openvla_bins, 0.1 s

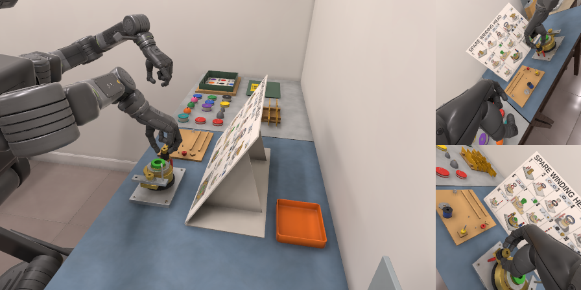R -155 9 859, -3 87 49, 97 -8 21, 20, tips 14 30 124, 24 64 125, 6 64 125, -10 42 58, -22 42 54. L -213 -214 1081, -3 86 50, -82 -31 49, 18, tips 16 -23 107, 17 -70 108, 6 -44 74, -10 -40 66, -22 -39 59. Base. Camera 533, 3 -87 -50

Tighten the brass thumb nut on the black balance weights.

128 128 128 130 97 111 55 128 128 128 127 129 128 128 128 128 128 128 129 128 128 129 128 128 128 128 128 128 50 128 128 128 128 128 128 128 128 128 128 128 128 128 128 128 128 128 128
